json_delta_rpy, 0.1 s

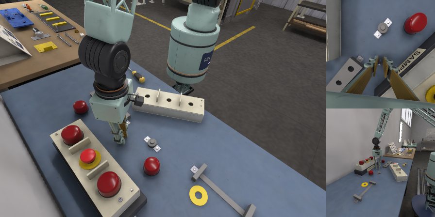R 234 -724 29, -1 0 -100, 57 -82 0, 20. Base. Camera 557 -882 569, -43 52 -74, 71 70 8

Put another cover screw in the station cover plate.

{"arm": {"position": {"x": -0.9, "y": 0.3, "z": 4.5}, "rotation": {"roll": -0.1, "pitch": -0.1, "yaw": 4.7}}}
